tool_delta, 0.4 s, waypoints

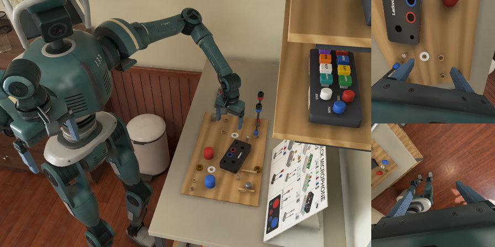R -339 619 567, 0 100 0, -60 0 -80, 110. L 122 1074 1110, -1 100 0, -82 -1 58, 90. Base. Camera 1152, -4 69 72, 100 6 0

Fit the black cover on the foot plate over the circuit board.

R500500500 L600412513501500492500 B500500500
